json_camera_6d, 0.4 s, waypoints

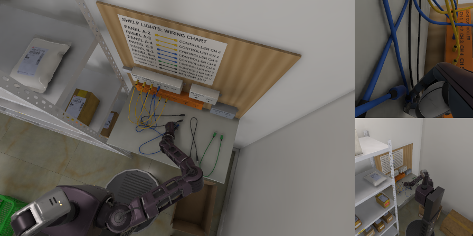R -9 52 1164, 59 -12 80, -47 -86 22, 1, tips 11 29 104, 13 49 106, 5 37 56, -8 34 50, -18 34 45. Base. Camera 1977, 1 -33 -94
{"arm": {"position": [-0.009, 0.052, 1.164], "rotation": [-0.655, 0.500, 0.566, -0.468, -0.857, 0.215], "gripper": 0.001, "thumb": [0.011, 0.029, 0.104], "index": [0.013, 0.049, 0.106], "middle": [0.005, 0.037, 0.056], "ring": [-0.008, 0.034, 0.050], "little": [-0.018, 0.034, 0.045]}, "base": [0.000, 0.000, 0.000]}

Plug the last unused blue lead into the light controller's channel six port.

{"arm": {"position": [-0.029, -0.008, 1.114], "rotation": [-0.463, 0.751, 0.470, -0.790, -0.590, 0.165], "gripper": 0.000, "thumb": [0.012, 0.036, 0.103], "index": [0.014, 0.043, 0.104], "middle": [0.005, 0.037, 0.056], "ring": [-0.008, 0.035, 0.050], "little": [-0.018, 0.033, 0.045]}, "base": [0.000, 0.000, 0.000]}
